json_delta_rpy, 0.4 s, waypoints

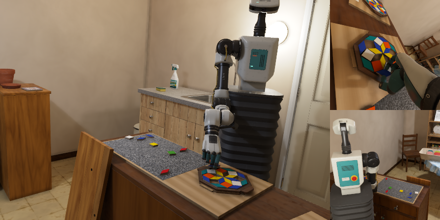R 527 -209 33, 0 0 -100, 100 9 0, 11, tips 17 29 107, 18 63 108, 7 45 62, -10 43 56, -22 42 51. Base. Camera 1597 -288 496, -97 -13 -21, -15 99 7

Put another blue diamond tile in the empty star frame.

{"arm": {"position": {"x": -1.0, "y": 0.4, "z": -2.5}, "rotation": {"roll": 0.1, "pitch": 0.1, "yaw": -0.5}, "grip": 0.00, "thumb": {"thumb_x": 0.0, "thumb_y": 5.0, "thumb_z": -2.3}, "index": {"index_x": 1.0, "index_y": -6.5, "index_z": -2.7}, "middle": {"middle_x": 0.0, "middle_y": -0.4, "middle_z": 0.4}, "ring": {"ring_x": -0.1, "ring_y": -0.6, "ring_z": 0.3}, "little": {"little_x": 0.4, "little_y": 0.0, "little_z": -0.1}}}
